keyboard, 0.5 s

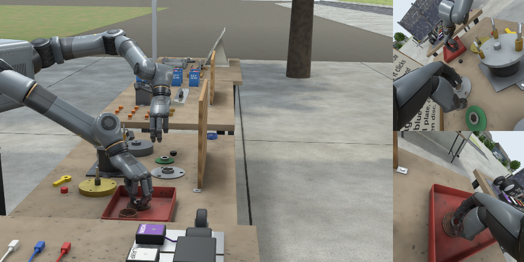R -156 565 1311, 1 100 0, 77 -1 -64, 21, tips 17 27 124, 25 66 125, 6 63 125, -14 43 56. L -131 481 1667, 0 100 0, -5 0 100, 40, tips 16 -19 123, 26 -75 125, 6 -75 125, -13 -40 66. Base. Camera 591, 0 27 96, 100 -1 0

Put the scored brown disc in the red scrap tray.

R> r3 z18 thumb 0 -10 0 index 1 10 0 middle 0 13 0 ring 0 -1 5 L> x1
